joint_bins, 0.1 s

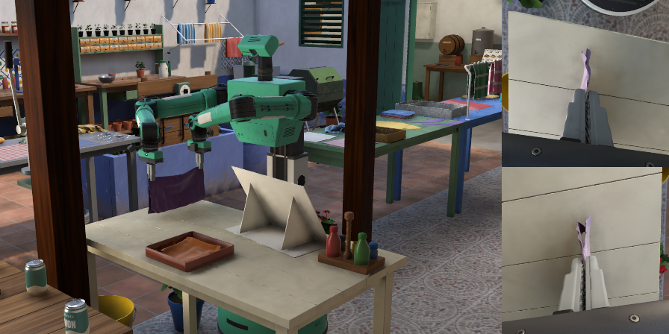R joints 84 28 -90 82 -95 86 56, 665 -135 185, -1 0 -100, -3 -100 0, 2. L joints 96 -2 -105 107 92 -74 106, 382 -124 185, -1 1 -100, 3 100 1, 2. Torso joints 701. Base. Camera 2434 1944 887, -74 -63 -24, -65 76 -1

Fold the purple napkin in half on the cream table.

128 131 128 129 128 128 126 13 127 124 129 124 128 128 127 0 128 128 128 128
